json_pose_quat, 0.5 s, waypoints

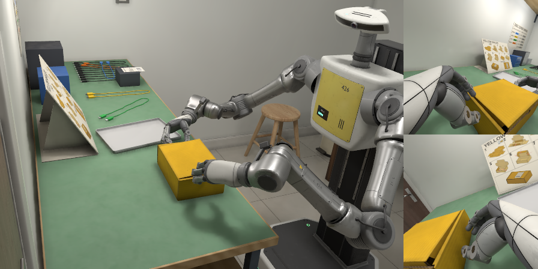R 670 -153 846, 15 86 -49, 99 -14 6, 32, tips 15 27 134, 25 75 135, 7 75 135, -11 75 132. L 676 136 902, -6 -73 -68, -94 27 -20, 32, tips 15 -26 135, 25 -74 136, 7 -75 135, -11 -76 131. Base. Camera 1099 1002 1510, -37 -82 -44, -92 38 7
{"right": {"position": [0.670, -0.153, 0.846], "rotation": [0.312, -0.643, -0.578, -0.395], "gripper": 0.032, "thumb": [0.015, 0.027, 0.134], "index": [0.025, 0.075, 0.135], "middle": [0.007, 0.075, 0.135], "ring": [-0.011, 0.075, 0.132]}, "left": {"position": [0.676, 0.136, 0.902], "rotation": [0.255, 0.517, -0.756, 0.310], "gripper": 0.032, "thumb": [0.015, -0.026, 0.135], "index": [0.025, -0.074, 0.136], "middle": [0.007, -0.075, 0.135], "ring": [-0.011, -0.076, 0.131]}, "base": [0.000, 0.000, 0.000]}

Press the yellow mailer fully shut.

{"right": {"position": [0.670, -0.154, 0.846], "thumb": [0.014, 0.027, 0.134]}, "left": {"position": [0.673, 0.114, 0.924], "rotation": [0.191, 0.400, -0.867, 0.229], "thumb": [0.014, -0.027, 0.135], "index": [0.024, -0.075, 0.135], "middle": [0.007, -0.075, 0.136], "ring": [-0.011, -0.075, 0.131]}}
